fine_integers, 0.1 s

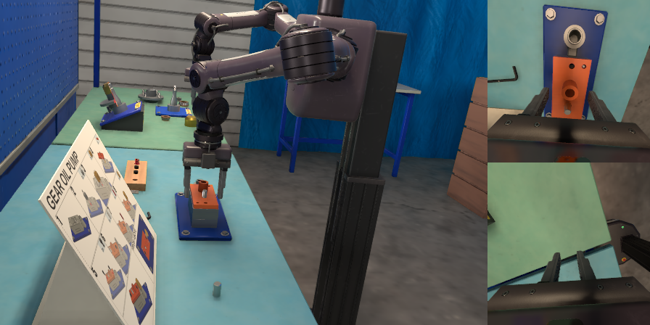R 423 -376 1003, 0 0 -100, -99 15 0, 29. L 347 297 914, 0 0 -100, -99 -17 0, 70. Base. Camera 303 1373 1343, -4 -95 -30, -99 1 11
42253,-37581,100340,20468,-23833,35,2912,34749,29729,91392,-23980,20284,32,7031,0,0,0

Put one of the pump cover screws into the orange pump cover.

42228,-37586,100352,20469,-23835,40,2912,34719,29743,91923,-23980,20298,28,7031,2,3,5
